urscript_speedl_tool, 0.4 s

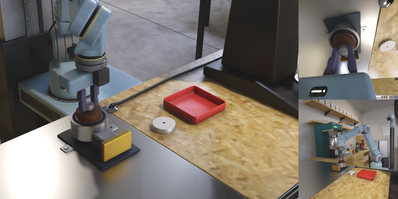R -113 579 969, 0 100 0, 70 0 72, 23. Camera 1597, 1 51 86, 100 -3 0

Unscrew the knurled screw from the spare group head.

speedl(in_tool([0.020, -0.009, 0.000, 0.01, 0.00, -1.94]), a=5)
rq_move(207)
